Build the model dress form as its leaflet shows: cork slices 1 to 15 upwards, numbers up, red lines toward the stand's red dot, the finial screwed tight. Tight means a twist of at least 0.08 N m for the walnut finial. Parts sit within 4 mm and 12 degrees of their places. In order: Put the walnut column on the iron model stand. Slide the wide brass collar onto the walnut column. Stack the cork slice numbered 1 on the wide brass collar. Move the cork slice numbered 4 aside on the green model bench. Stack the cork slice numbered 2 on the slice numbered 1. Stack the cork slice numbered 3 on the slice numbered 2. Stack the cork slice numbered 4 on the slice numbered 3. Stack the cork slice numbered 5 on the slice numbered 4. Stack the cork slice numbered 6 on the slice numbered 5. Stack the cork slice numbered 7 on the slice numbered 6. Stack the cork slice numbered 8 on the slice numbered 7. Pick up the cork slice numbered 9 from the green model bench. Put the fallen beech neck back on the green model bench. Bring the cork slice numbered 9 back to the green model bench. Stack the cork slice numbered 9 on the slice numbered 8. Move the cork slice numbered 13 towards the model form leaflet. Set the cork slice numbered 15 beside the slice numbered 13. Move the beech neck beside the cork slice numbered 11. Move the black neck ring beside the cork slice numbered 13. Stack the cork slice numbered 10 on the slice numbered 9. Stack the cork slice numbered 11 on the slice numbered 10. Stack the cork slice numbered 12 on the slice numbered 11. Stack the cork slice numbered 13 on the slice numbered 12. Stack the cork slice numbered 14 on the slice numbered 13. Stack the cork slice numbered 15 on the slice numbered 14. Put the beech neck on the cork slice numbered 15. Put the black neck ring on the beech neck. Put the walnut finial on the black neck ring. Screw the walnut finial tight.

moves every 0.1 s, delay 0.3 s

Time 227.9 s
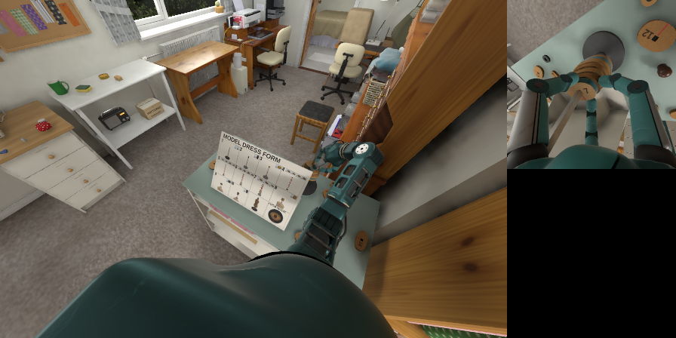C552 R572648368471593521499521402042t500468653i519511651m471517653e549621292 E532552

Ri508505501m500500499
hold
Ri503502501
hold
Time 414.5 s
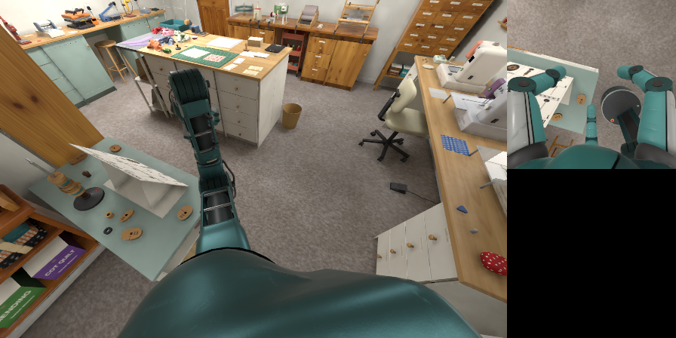C552 R454595371500593536573525436088t500448653i545526652m455526652e473607315 E476552

B512503568
B512503565
R501500500 B511503562
B510503561
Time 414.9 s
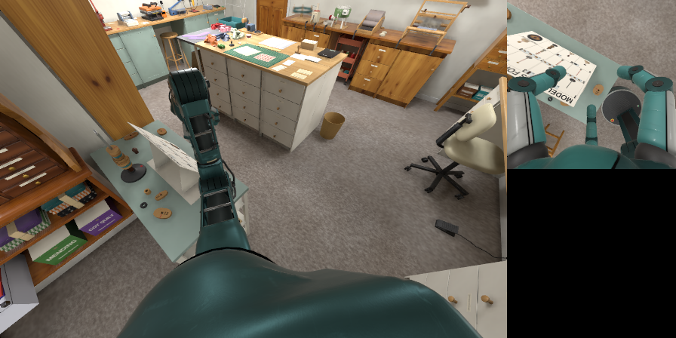C552 R454595371500593536573525436088t500448653i545526652m455526652e474607315 E476552

B509503557
B508503554
B507503550
B507503547
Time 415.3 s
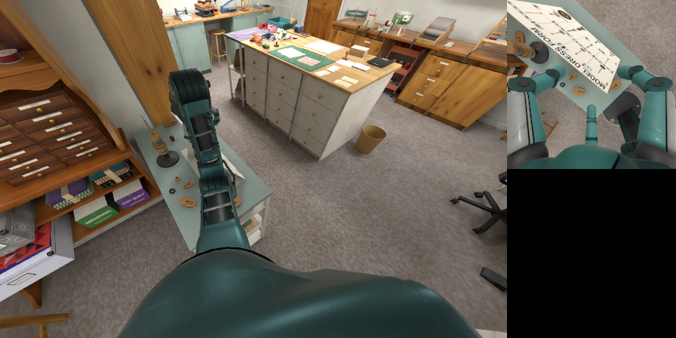C552 R454595371500593536573524436088t500448653i545526652m455526652e474607315 E476552

B507503544
B506503539
B505503534
R501499500 B504503530
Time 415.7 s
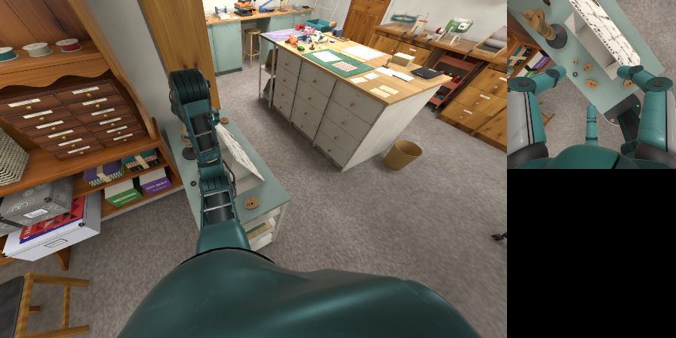C552 R454595371500593536573525436088t500448653i545526652m455526652e472607315 E476552

B504503526
B503503521
B502503515
R501500500 B501503511
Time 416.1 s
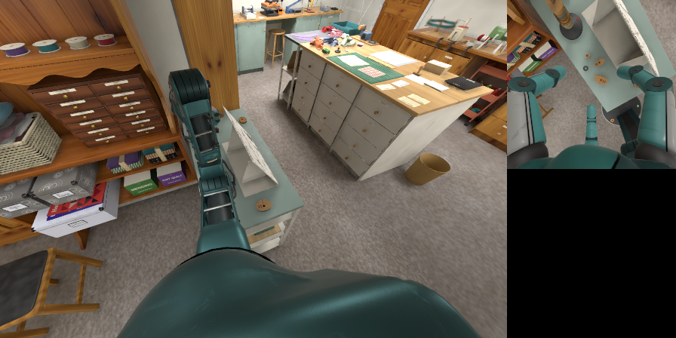C552 R454595371500593536573525436088t500448653i545526652m455526652e474607315 E476552

R502500500
hold
hold
hold
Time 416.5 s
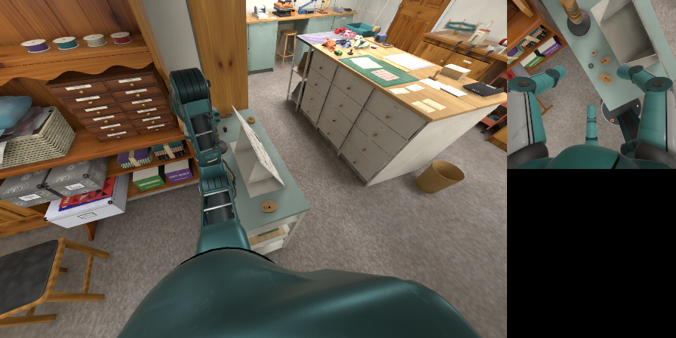C552 R454595371500593536573525436088t500448653i545526652m455526652e474607315 E476552

hold
B500500500
hold
hold
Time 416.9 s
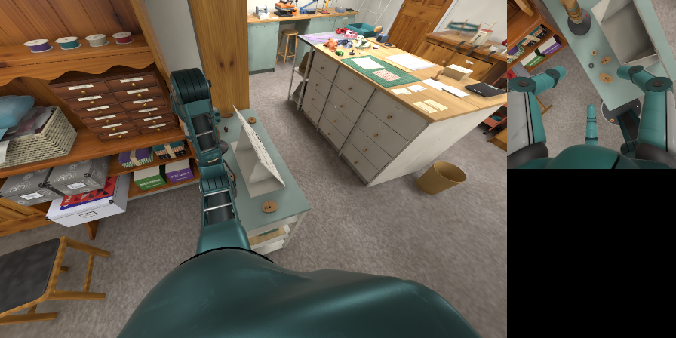C552 R454595371500593536573525436088t500448653i545526652m455526652e474607316 E476552

B504500500
B515500499
B526500497
B527500492
B517499491
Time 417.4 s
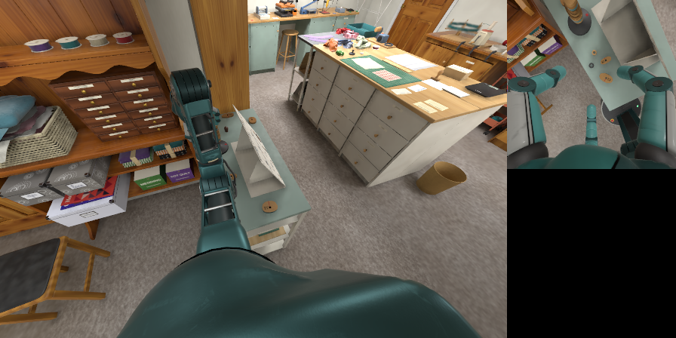C552 R454595371500593536573525436088t500448653i545526652m455526652e474607316 E476552

hold
hold
hold
hold
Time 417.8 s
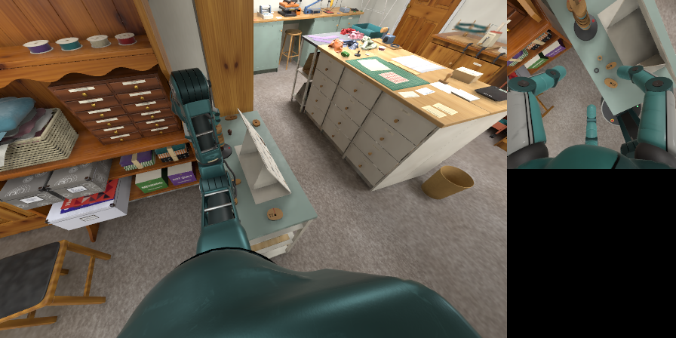C552 R455596370500594535573524436088t500448653i545526652m455526652e476606313 E476552

hold
hold
hold
hold
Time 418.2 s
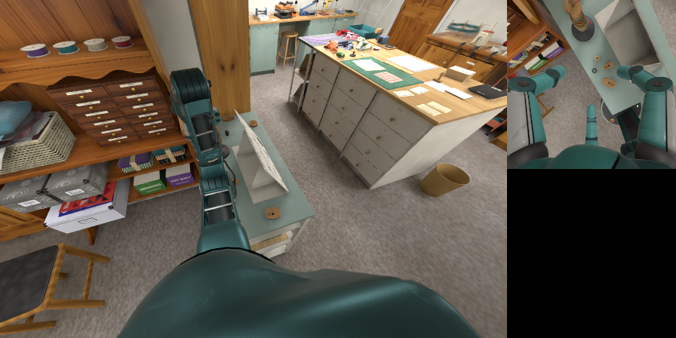C552 R454594371500593536573525436088t500448653i545526652m455526652e473607317 E476552

hold
R503513498499497499500t500499500m499501500 B500500500
R506528498498495498500t500493500i506503500m494504500
R512544495497492497500t500490500i509505500m491505500
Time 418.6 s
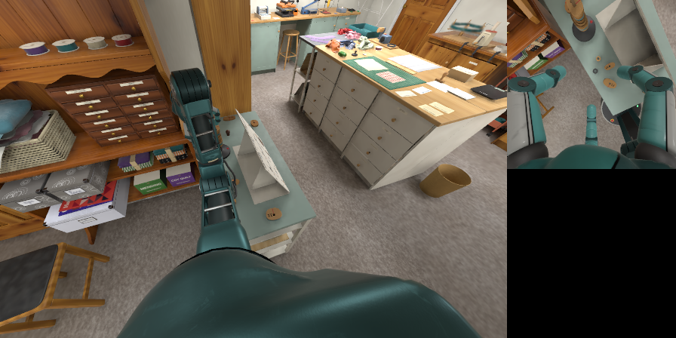C552 R454595371500593536573525436088t500448653i545526652m455526652e474607316 E476552

R516553490497489496500
R517558486497488496500
R515559485497488495500m498501500
R514560486497488494500
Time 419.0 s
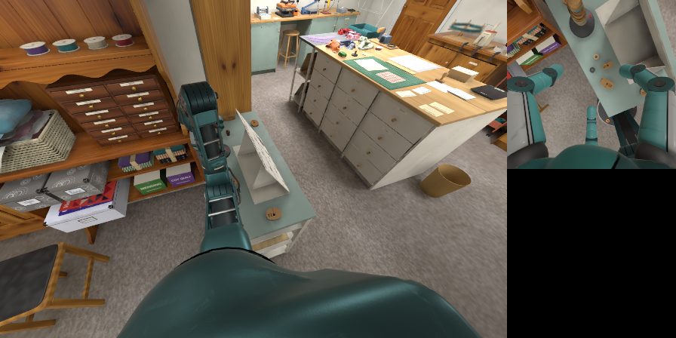C552 R457606369500594534578521441099t500441653i550529652m450529652e478614311 E476552

R513560488496489493500
R514560489495489491500
R514560488495488490500
R514560487494487491500
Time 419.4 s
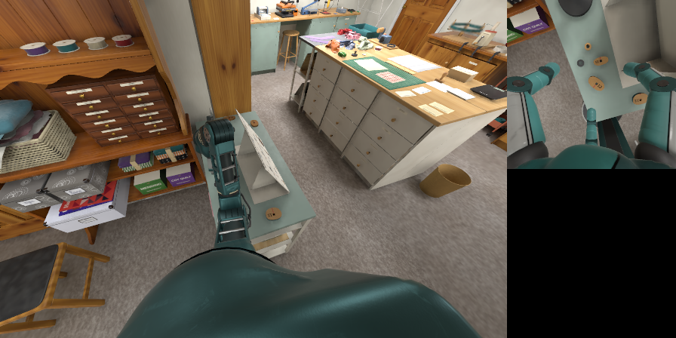C552 R464631364502595530588512455108t500438653i554531652m446531652e485630299 E476552

R513558487493488492500
R510548488493491494500
R506536490495493497500
R504523494497496499500
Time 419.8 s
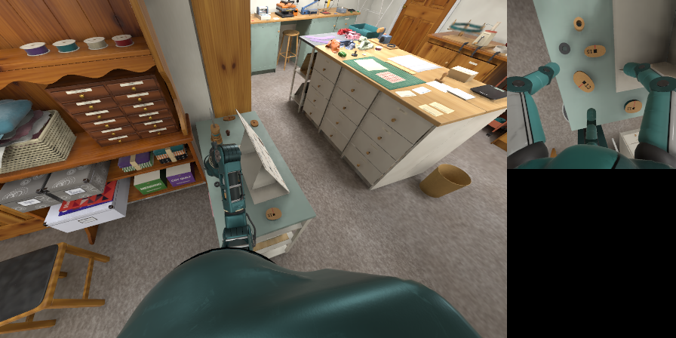C552 R470657358510597523596497471108t500438653i554531652m446531652e489639287 E476552

R502514497498498500500
R501506499
hold
R500501500
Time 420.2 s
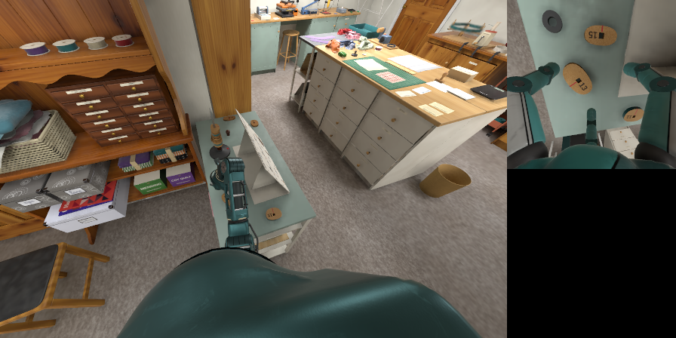C552 R473674354513598517598490482108t500438653i554531652m446531652e491642281 E476552

hold
hold
hold
R501508501
